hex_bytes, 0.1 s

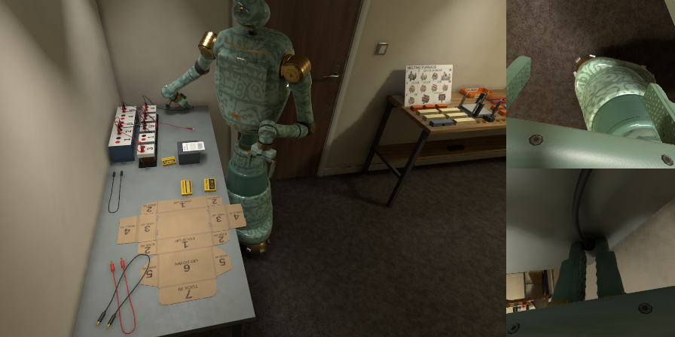R -380 1021 1879, 56 71 44, -62 0 79, 11. L 84 915 1099, -11 98 -16, -85 -1 53, 110. Base. Camera 1036, 4 64 77, 100 -6 0

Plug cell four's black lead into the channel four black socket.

800800800800800800FFF800800800800800800000800800800
